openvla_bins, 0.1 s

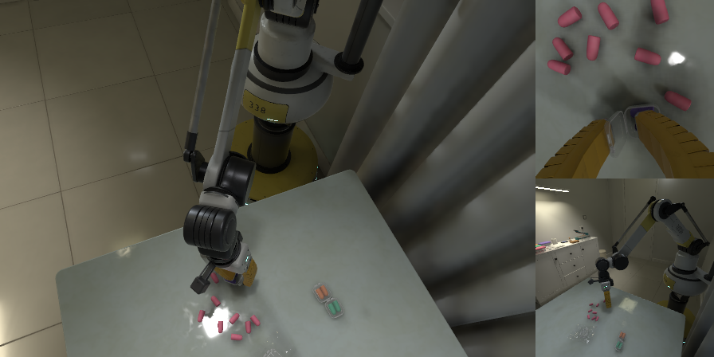R -64 227 823, 13 55 83, -94 -21 28, 24. Camera 852, 9 -49 -87

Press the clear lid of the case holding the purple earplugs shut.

127 127 127 123 140 121 55
